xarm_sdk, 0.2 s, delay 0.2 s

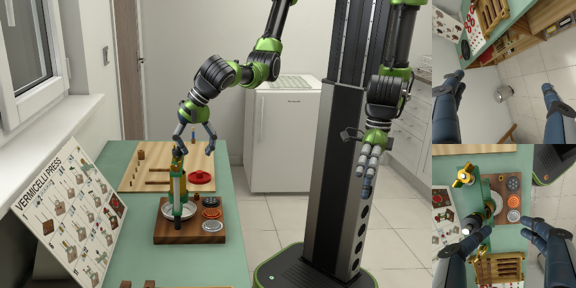R 649 -70 256, -3 1 -100, -79 62 3, 48, tips 0 -29 144, 12 35 147, -12 36 146. L 474 366 257, 67 24 -70, -66 -24 -71, 126, tips 0 75 145, 12 -74 147, -12 -74 147. Base. Camera 1293 730 683, -62 -69 -37, -74 67 1
right.set_servo_cartesian([648.9, -69.6, 256.0, 178.2, -0.5, -128.0])
right.set_gripper_position(322)
right.move_thumb(0.0, -29.4, 144.4)
right.move_index(11.5, 35.4, 146.9)
right.move_middle(-11.5, 35.7, 146.3)
left.set_servo_cartesian([473.5, 365.8, 257.3, -134.6, 0.1, -70.2])
left.set_gripper_position(850)
left.move_thumb(0.0, 75.1, 145.5)
left.move_index(11.5, -74.0, 146.6)
left.move_middle(-11.5, -73.9, 146.6)
base.move(0.0, 0.0, 0.0)

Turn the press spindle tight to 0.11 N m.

right.set_servo_cartesian([670.0, -80.9, 255.2, 178.2, -0.3, -127.9])
right.set_gripper_position(402)
right.move_thumb(0.0, -41.6, 145.5)
right.move_index(11.5, 35.7, 146.9)
right.move_middle(-11.5, 35.5, 146.3)
left.set_servo_cartesian([473.4, 365.8, 257.3, -134.5, 0.2, -70.2])
left.move_middle(-11.5, -74.4, 146.8)
base.move(0.1, 0.0, 0.0)
